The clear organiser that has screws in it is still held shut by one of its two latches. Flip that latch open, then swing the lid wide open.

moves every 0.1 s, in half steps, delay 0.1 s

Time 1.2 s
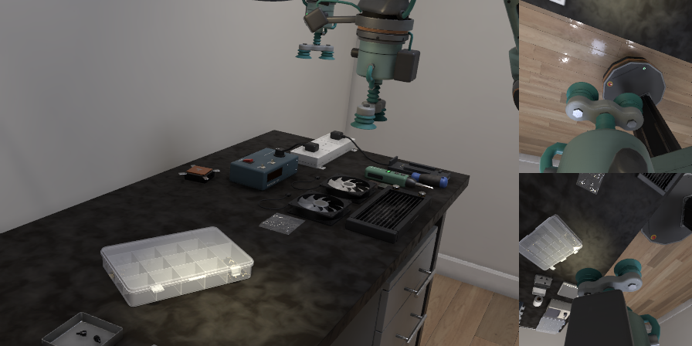C520 R529540534499600499598501521040e600470507 L538545430499600502548499588040e611480404

hold
R500504500 L500504500
R500514500e500516500 L500514500e500516500
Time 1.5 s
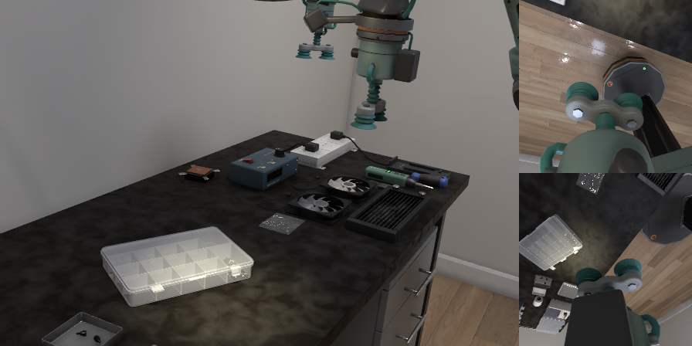C520 R529540534499600499598501521040e600470507 L538545430499600502548499588040e611480404

R500530500e502532500 L500530500e500532500
R500542500e500542500 L500544500e500542500
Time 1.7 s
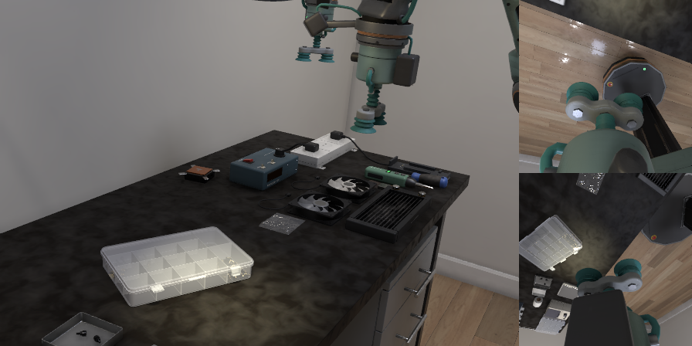C520 R529543534499600499598501521040e599471507 L538548430499600502548499588040e611481404

R500552500e498544496 L500552500e498544496
R500552500e498544496 L500550500e498544496
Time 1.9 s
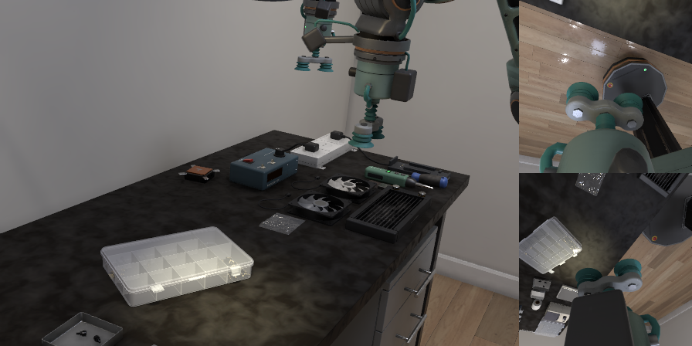C520 R529548534499600499598501521040e599475507 L538553430499600501547499588040e611485404

R500544500e500542498 L500544498e500542498
R500538500e500542500 L500540498e500542500
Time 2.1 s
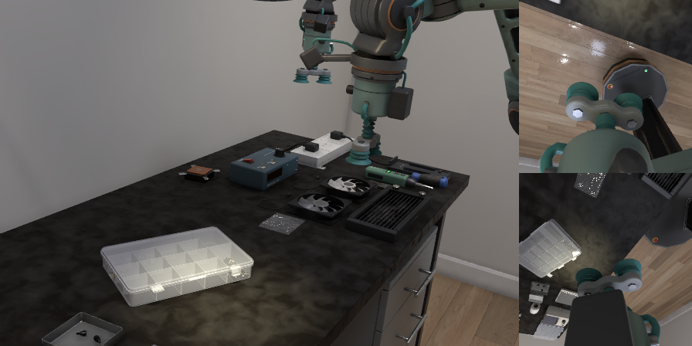C520 R529554534499600499598501521040e599480507 L538558430499600502548499588040e610490404

R502540500e500542500 L502540500e500542500
R500540500e502542500 L502540502e500542500
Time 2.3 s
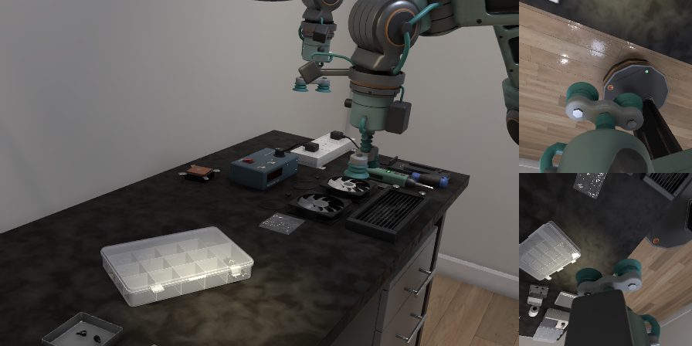C520 R529558534499600499598501521040e599485507 L538563430499600502547499588040e610495404

R500542500e500542500 L500542500e500542500
R500542500e500542500 L500542500e500542500
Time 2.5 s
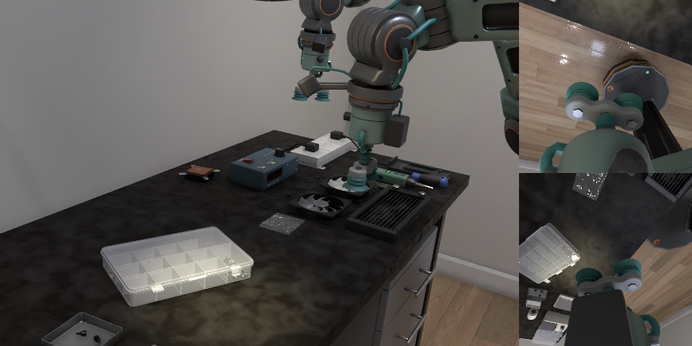C520 R529562534499600499598501521040e599489507 L538567430499600502548499588040e610499404

R500540500e500542500 L500540500e500542502
R500532500e504540504 L500532500e504540504
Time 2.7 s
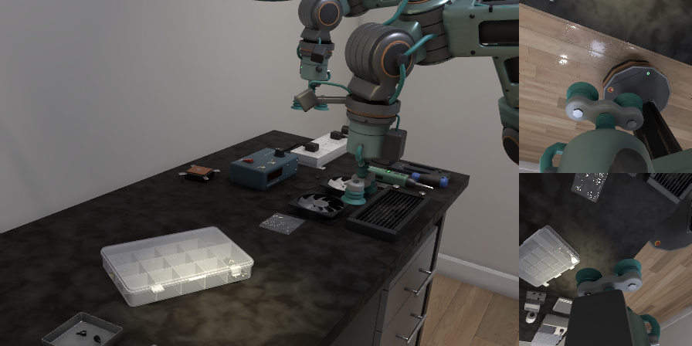C520 R529567534499600499598501521040e599494507 L538572430499600502547499588040e610504404

R500518500e506528506 L500518500e504528506
hold
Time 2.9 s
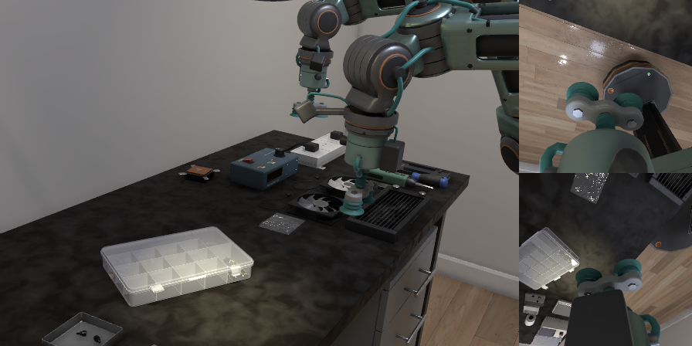C520 R529570534499600499598501521040e599498507 L538575430499600502548499588040e611508404

R502500500
hold
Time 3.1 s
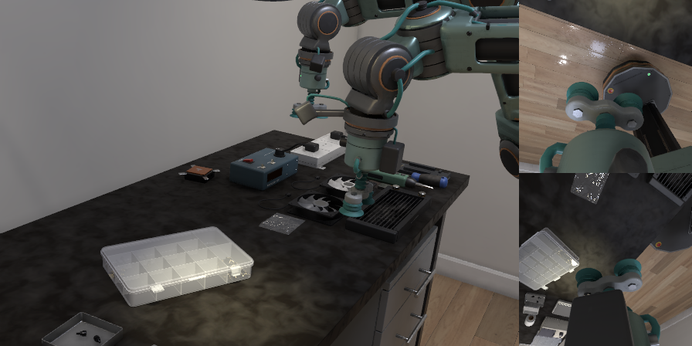C520 R529570534499600499598501521040e600500507 L538575430499600502548499588040e611510405

hold
L500502500
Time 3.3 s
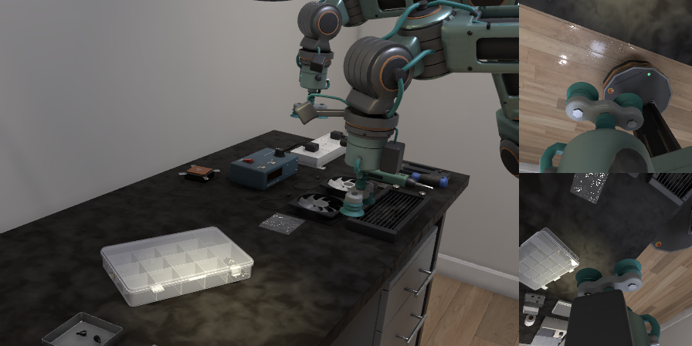C520 R529570534499600499598501521040e600500507 L538575430499600502548499588040e611510405

Re506496506
Re519486521
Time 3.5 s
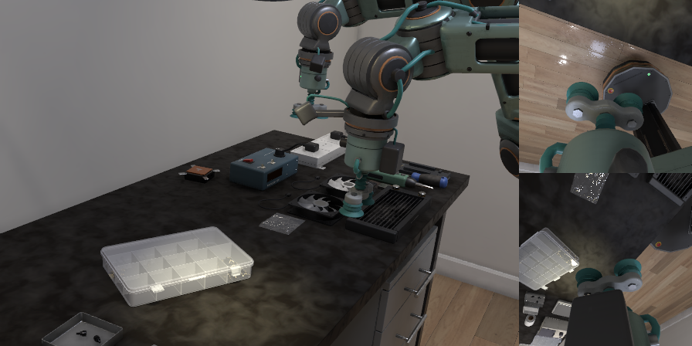C520 R529570534499600499598501521040e600500507 L538575430499600502548499588040e611510404

Re527480535
R502500500e527482541
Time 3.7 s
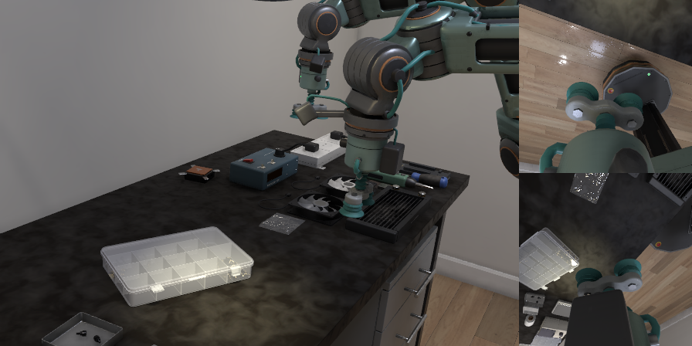C520 R529570534499600499598501521040e601498509 L538575430499600502548499588040e611510404

Re525484541
Re521486543
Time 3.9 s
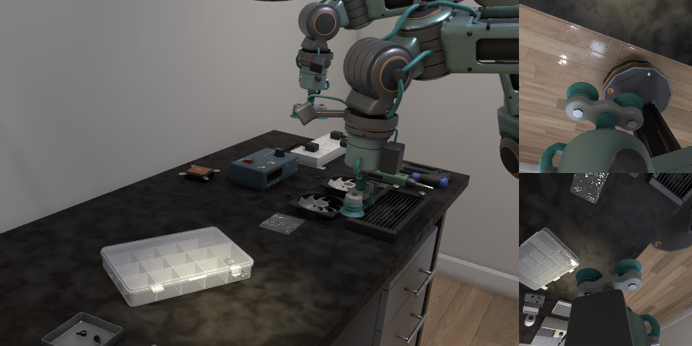C520 R529571534499600498598501521040e604496514 L538575430499600502548499588040e611510404

Re517490544
Re513494544
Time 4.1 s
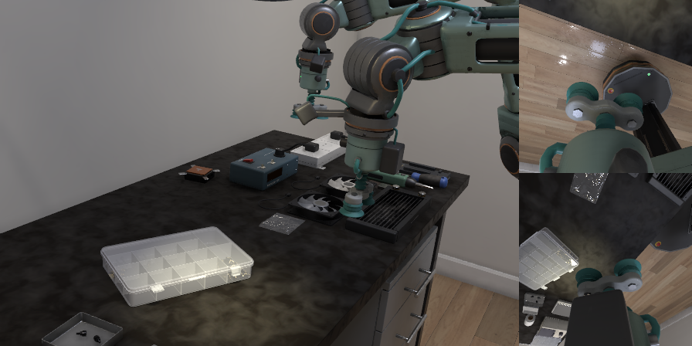C520 R529570534499600498598501521040e607495519 L538575430499600502548499588040e611510404

Re509498544
Re503500546
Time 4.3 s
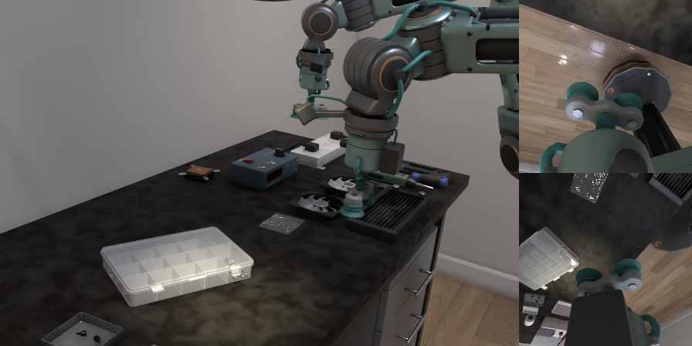C520 R529570534499600498598501521040e608494524 L538575430499600502548499588040e611510404

Re499504546
Re495506544
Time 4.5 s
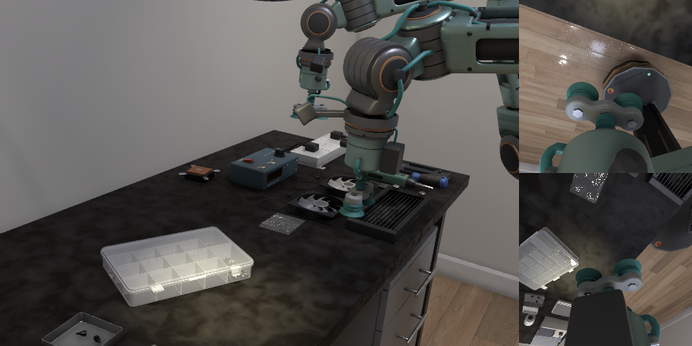C520 R529570534499600498598502521040e609494529 L538575430499600502548499588040e611510404

R500502498e491510544
Re487512544
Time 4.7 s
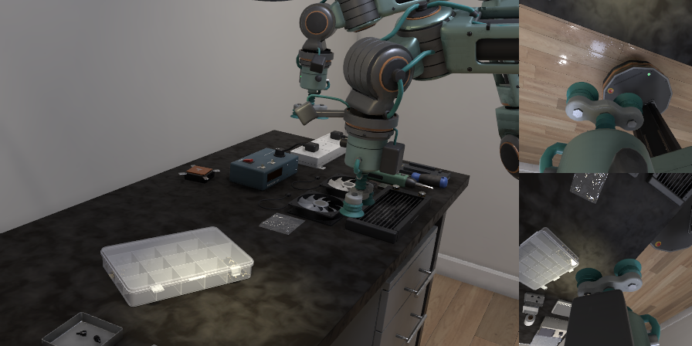C520 R529570534499600498598502521040e609495534 L538575430499600502548499588040e611510404

R496504488502498502500e485514532
R485510468502498506500
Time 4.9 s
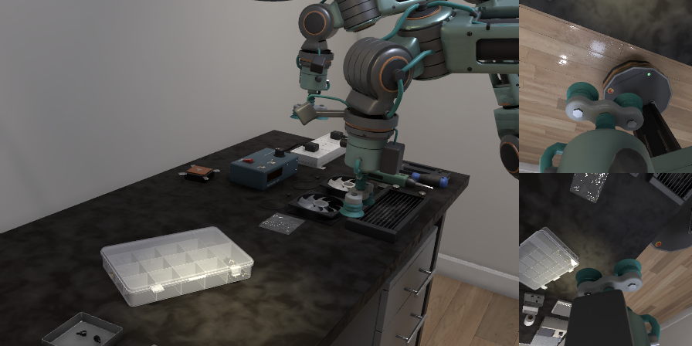C520 R529571533498600498598502521040e608496539 L538575430499600502548499588040e611510404

R472520443504498512500
R464528423507496518500
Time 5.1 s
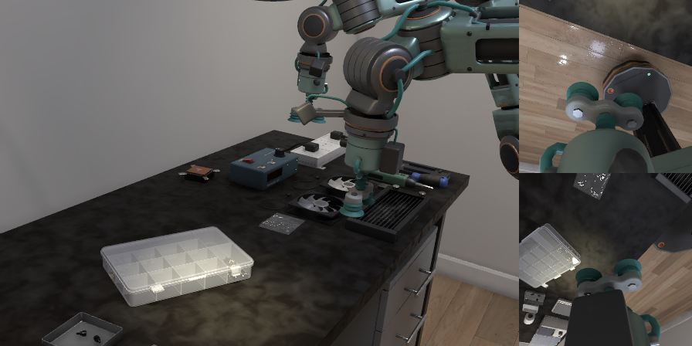C520 R527572529496600499597504522040e606497540 L538575430499600501548499588040e611510404

R460532415507496520500
R457534413505496520500
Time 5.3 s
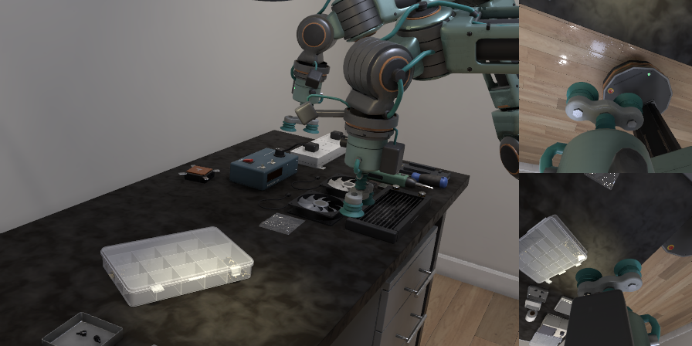C520 R523575520489599502597510524040e603498537 L538575430499600501547499588040e611510405

R457536413505496522500
R457538413507496522500
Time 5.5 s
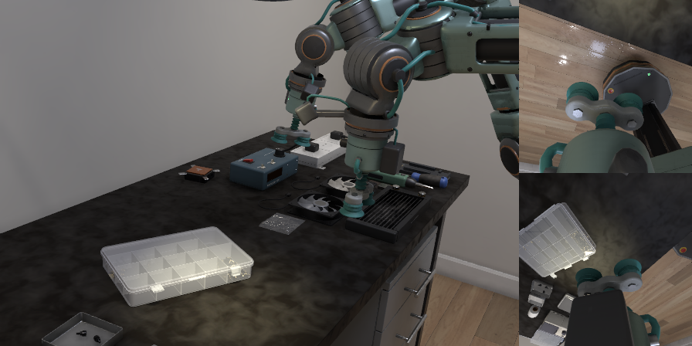C520 R518579511482598504595517525040e599499533 L538575430499600501548499588040e611510405

R458540415507496522500
R458542415505496522500
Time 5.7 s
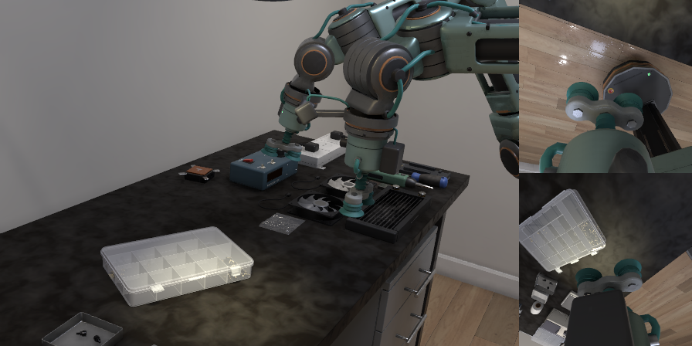C520 R514583502475597506594523527040e595501527 L538575430499600501548499588040e611510405

R458546417505496522500
R456548419507496522500
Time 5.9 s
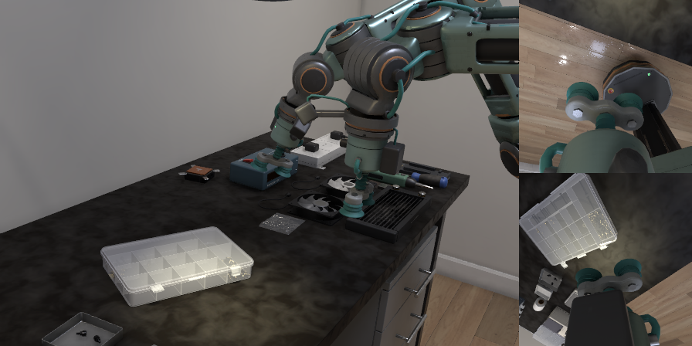C520 R509588493467594508591529529040e591504520 L538575430499600501548499588040e611510405

R456554423507496522500
R458560425507494522500
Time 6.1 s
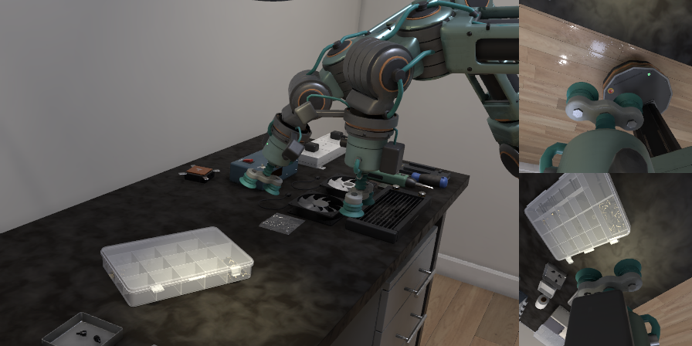C520 R504593485460591510588535531040e587507513 L538575430499600501548499588040e611510405

R460568435507494522500
R462578447507496522500
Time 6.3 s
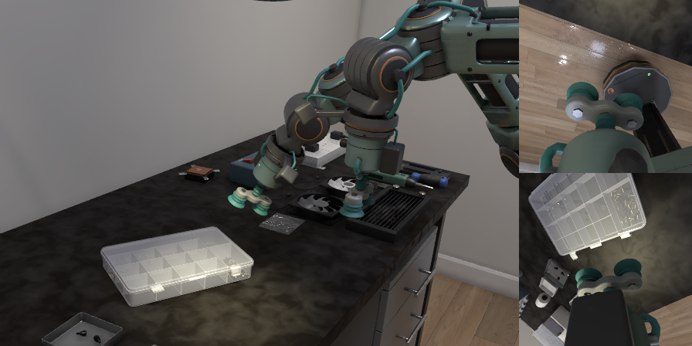C520 R500600477453588511585541533040e583512505 L538575430499600501548499588040e611510405

R471576463507496520500
R481564483504498516500
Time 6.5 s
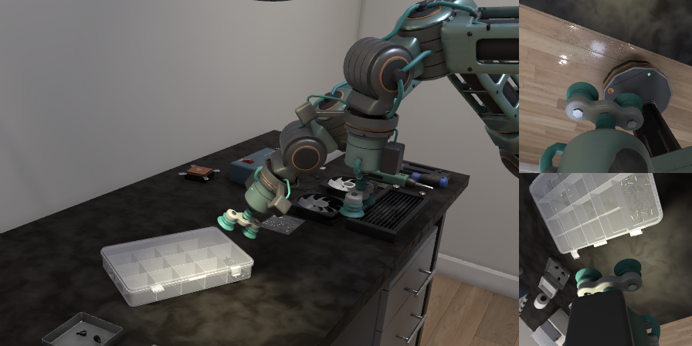C520 R496608472447584513582546535040e580518498 L538575430499600501548499588040e611510405

R490542496502498510500
R496518502
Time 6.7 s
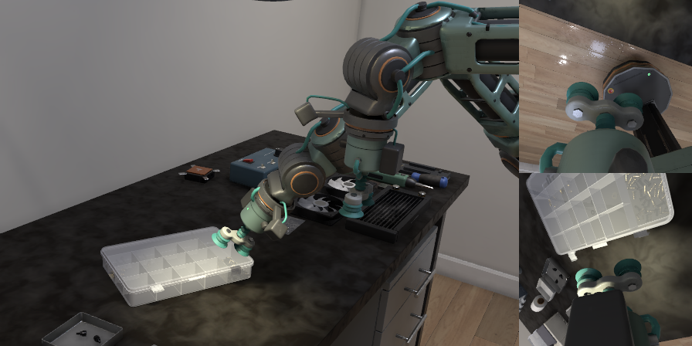C520 R494614470443581514579549537040e577523494 L538575430499600502548499588040e611510405

hold
hold
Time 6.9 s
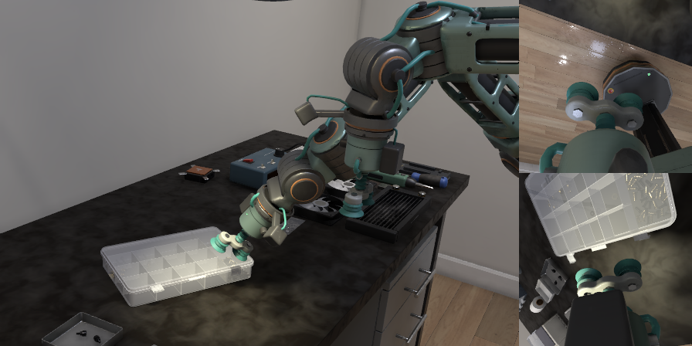C520 R494616471442581514578550537040e576525493 L538575430499600501548499588040e611510405

hold
R500522494
R500546488
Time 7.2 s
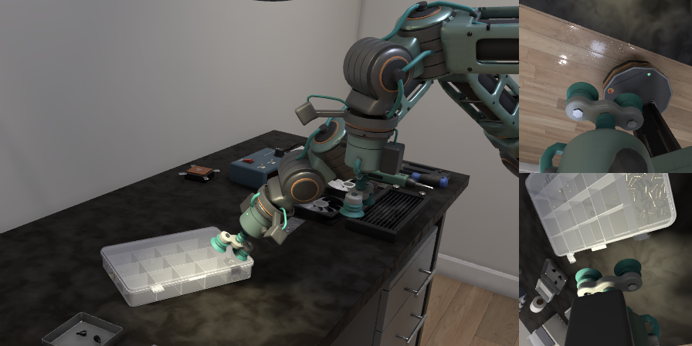C520 R494616471442580514578550537040e576525494 L538575430499600502548499588040e611510405

R500560486
R496562488
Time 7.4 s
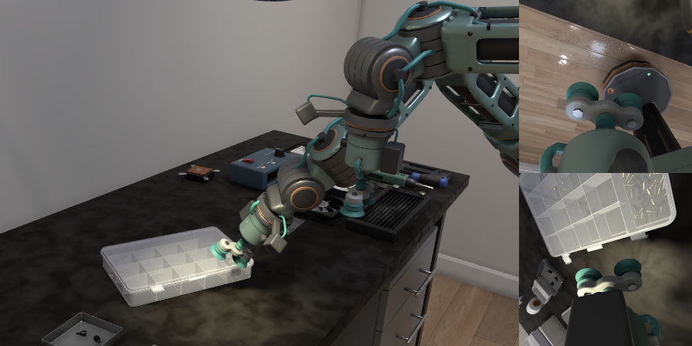C520 R494620469442581514578550537040e574528492 L538575430499600501548499588040e611510405

R492554500
R488538512500502502500
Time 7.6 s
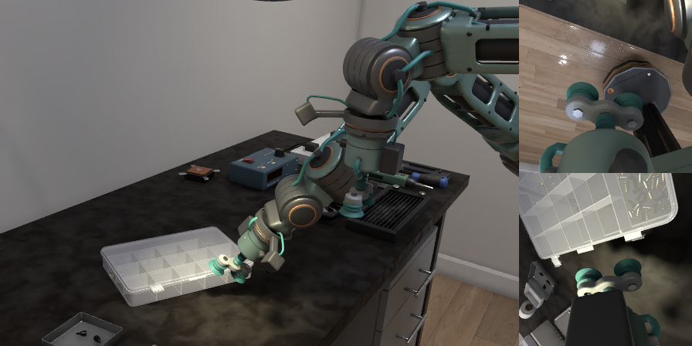C520 R494627468443581514579550537040e572532490 L538575430499600502548499588040e611510405

R485520522
R485506526500500498500
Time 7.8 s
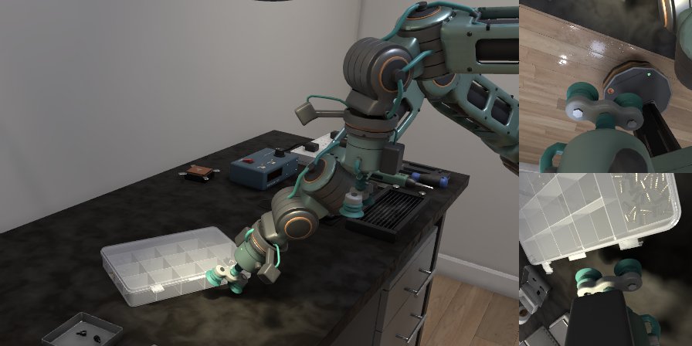C520 R492632469442580514579550537040e570536490 L538575430499600502548499588040e611510405

R491500518504498488500
R496500506505498478500
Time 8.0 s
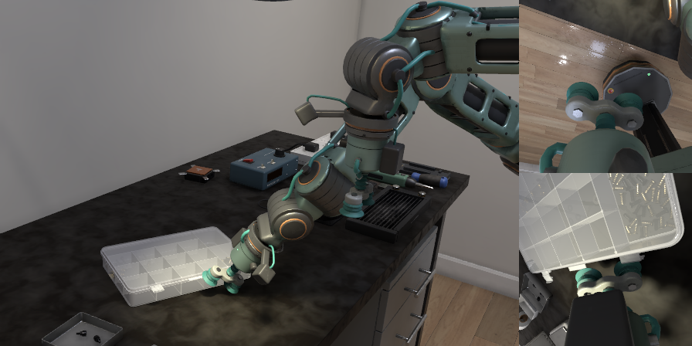C520 R491633472443581515579549536040e569537492 L538575430499600502548499588040e611510405

R500506500505498470500
R500508500503496466500
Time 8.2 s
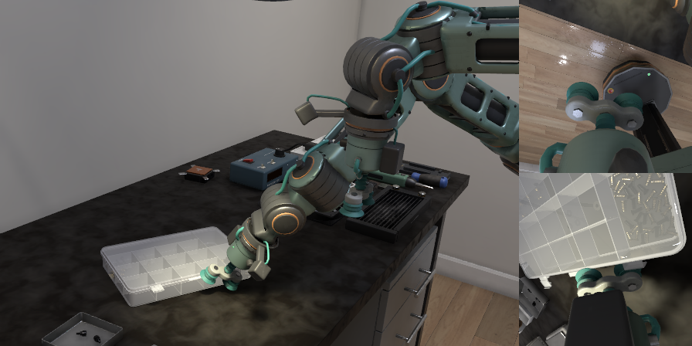C520 R490633473449584516582542538040e568537492 L538575430499600501548499588040e611510404

R500510502503496464500
R500510502503498464500
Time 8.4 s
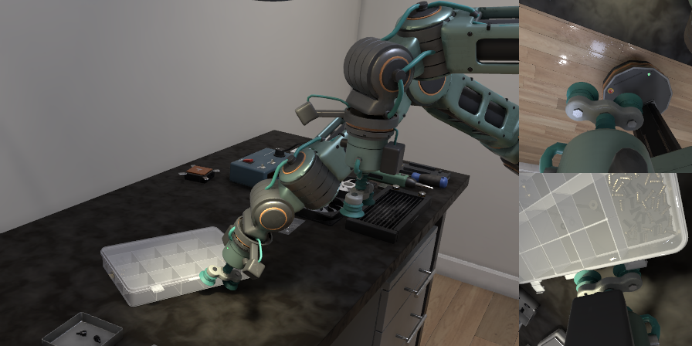C520 R490634473460590516586531540040e567540492 L538575430499600502548499588040e611510404

R502510500499502466500
R504510498497508470500
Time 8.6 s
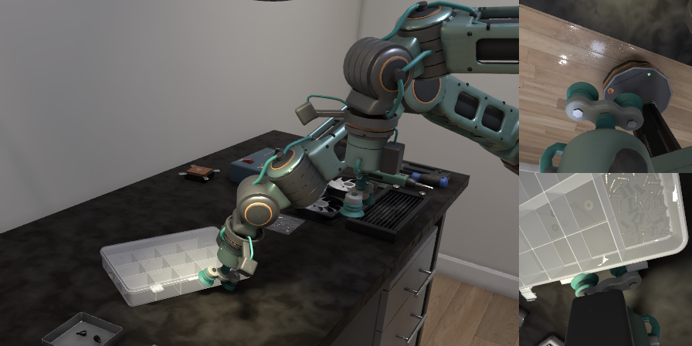C520 R490635473472594517589519541040e566544492 L538575430499600501548499588040e611510404

R502508498499512480500
R504508498504514486500
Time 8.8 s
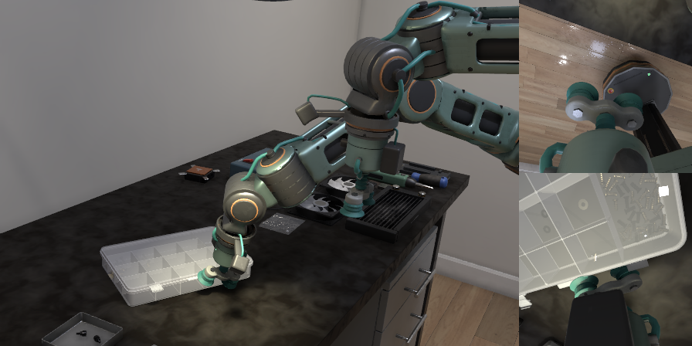C520 R490635473482597516592510539040e564547491 L538575430499600502548499588040e611510404

R504506496504514488500
R502504496504512488500
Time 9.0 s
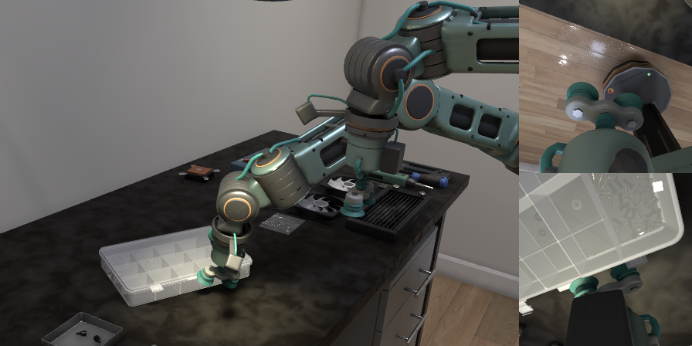C520 R490635473487598517594507534040e564550490 L538575430499600501548499588040e611510404

R502504498506510486500
R504500498505508482500
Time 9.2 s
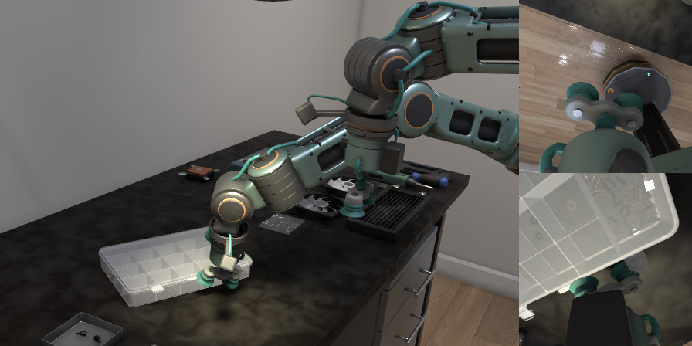C520 R491635473491598519596503529040e564553488 L538575430499600502548499588040e611510404

R502494498507506482500
R502490498510504486500
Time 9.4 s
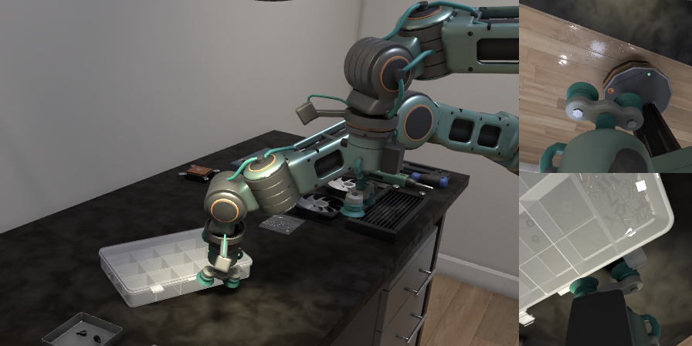C520 R491634473498598521596497526040e563557486 L538575430499600501547499588040e611510404

R500488498512500504500
R498488498515498524500
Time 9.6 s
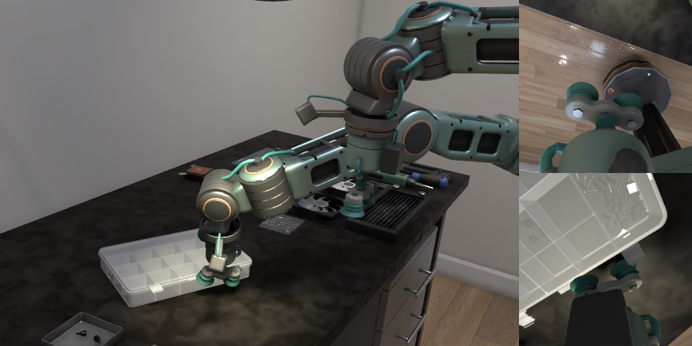C520 R491633472503597524596491525040e564562484 L538575430499600502547499588040e611510405

R500492498515498534500
R504500498511494536500
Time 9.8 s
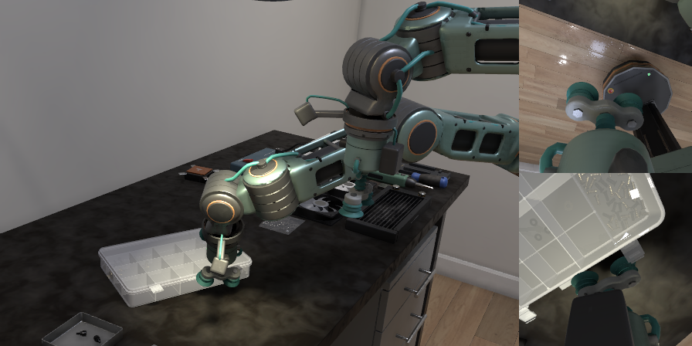C520 R491632472496596529597497525040e565558482 L538576430499600502548499588040e611510405

R506508500511484530500
R508510504513480524500
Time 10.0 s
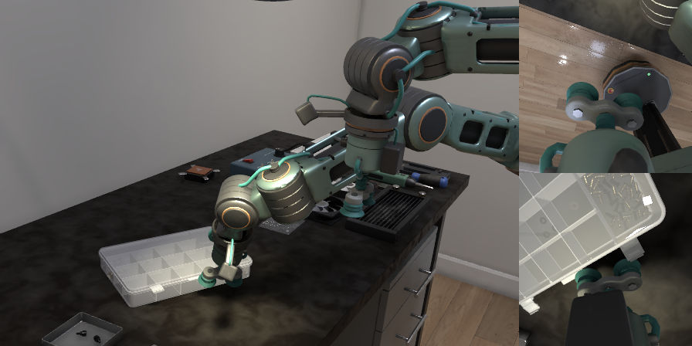C520 R491632472483593533596508527040e567553481 L538575430499600502548499588040e611510405

R506506502508486514500
R502502500502494504500
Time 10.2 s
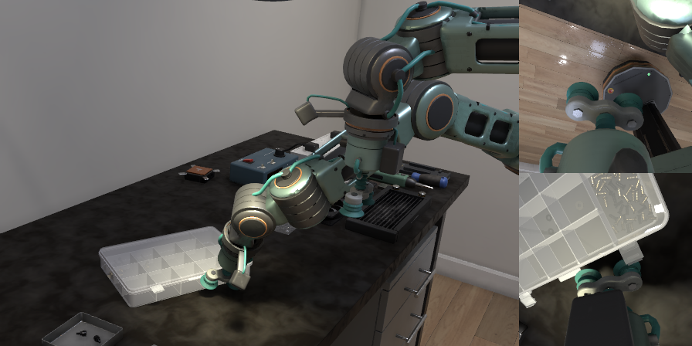C520 R492633472472589535593516534040e569549480 L538575430499600501548499588040e611510405

hold
hold
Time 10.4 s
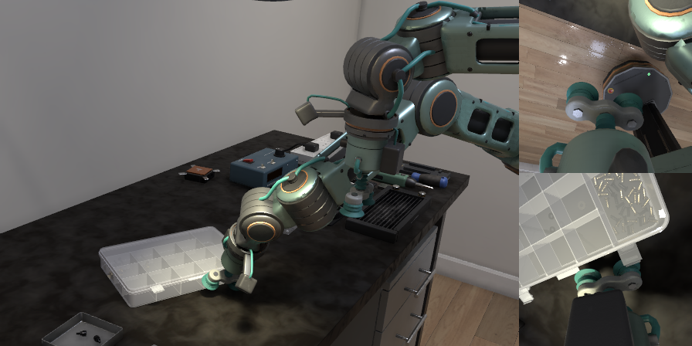C520 R492633472469588535591517537040e570548480 L538575430499600502548499588040e611510405

hold
Re492506508
